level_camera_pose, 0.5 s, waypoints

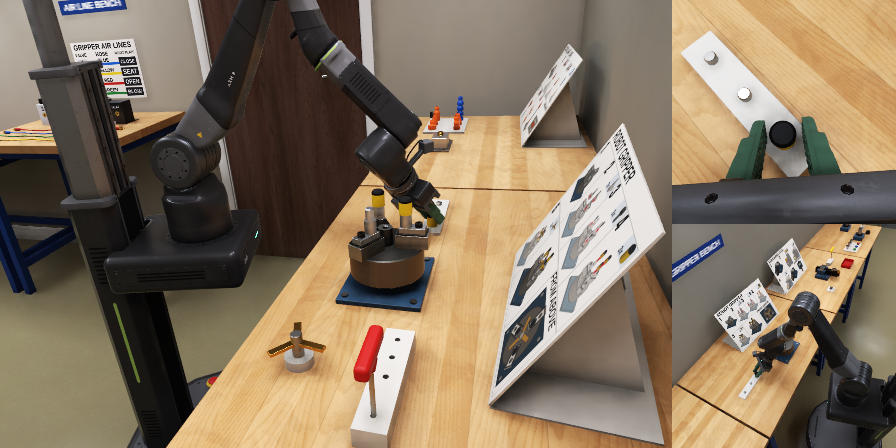R 176 461 1029, 52 78 35, 56 0 -83, 31. Base. Camera 495, -3 41 91, 100 8 0
R544615507552578535556500417031 B500500500

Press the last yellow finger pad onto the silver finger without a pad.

R544615507552578535556500417000
